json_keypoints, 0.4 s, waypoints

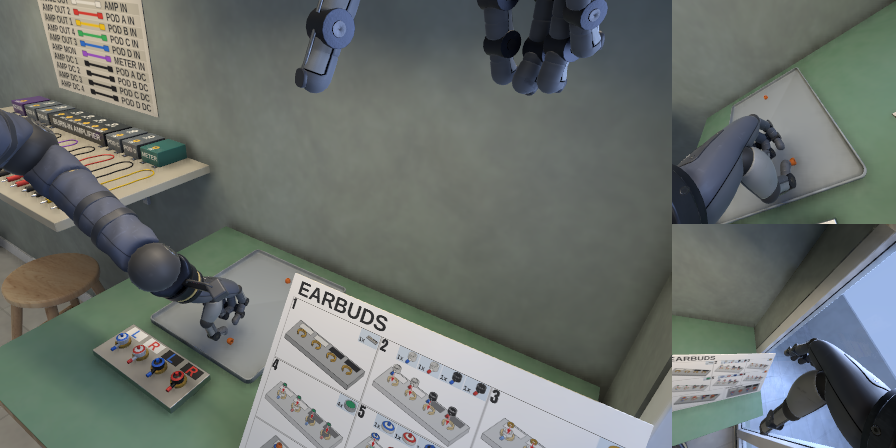R 480 -100 582, 0 0 -100, 100 0 0, 96, tips 15 -12 123, 21 106 124, 4 106 125, -13 107 122, -28 104 102. L 417 325 37, 8 -9 -99, -76 -66 0, 7, tips 17 -31 107, 18 -63 108, 7 -43 74, -10 -40 66, -21 -39 59. Base. Camera 350 -301 618, 35 80 -49, 93 -37 6
{"right": {"points": [480.2, -100.4, 701.8, 422.1, -100.4, 581.9, 538.1, -100.4, 581.8], "thumb": [14.9, -12.0, 123.1], "index": [21.1, 105.6, 124.2], "middle": [4.0, 106.3, 125.3], "ring": [-12.5, 106.7, 121.6], "little": [-28.2, 104.4, 102.2]}, "left": {"points": [407.7, 335.7, 155.6, 407.1, 315.6, 36.5, 427.9, 333.6, 36.5], "thumb": [17.3, -30.9, 106.5], "index": [18.1, -63.3, 107.7], "middle": [6.7, -43.5, 73.6], "ring": [-9.9, -40.4, 65.7], "little": [-21.5, -39.0, 59.3]}, "base": [0.0, 0.0, 0.000]}

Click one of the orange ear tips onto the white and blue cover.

{"right": {"points": [480.0, -100.1, 702.0, 421.9, -100.1, 582.0, 537.9, -100.2, 582.0]}, "left": {"points": [398.9, 346.6, 127.9, 407.1, 315.5, 11.5, 427.9, 333.6, 11.4], "thumb": [17.4, -31.3, 106.6], "middle": [6.6, -43.5, 73.7], "ring": [-9.9, -40.4, 65.8], "little": [-21.2, -39.0, 58.9]}, "base": [0.0, 0.1, 0.000]}
